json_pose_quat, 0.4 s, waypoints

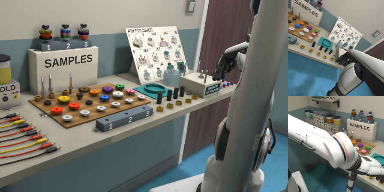R 410 -308 128, 0 0 -100, 100 0 0, 136, tips 21 -16 175, 30 148 177, 6 149 178, -18 150 173, -40 147 146. Base. Camera -360 558 463, 80 -49 -36, -49 -87 10
{"arm": {"position": [0.410, -0.308, 0.128], "rotation": [0.001, -0.707, -0.707, 0.000], "gripper": 0.136, "thumb": [0.021, -0.016, 0.175], "index": [0.030, 0.148, 0.177], "middle": [0.006, 0.149, 0.178], "ring": [-0.018, 0.150, 0.173], "little": [-0.040, 0.147, 0.146]}, "base": [0.000, 0.000, 0.000]}

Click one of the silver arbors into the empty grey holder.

{"arm": {"position": [0.410, -0.307, 0.111], "thumb": [0.021, -0.015, 0.175]}}
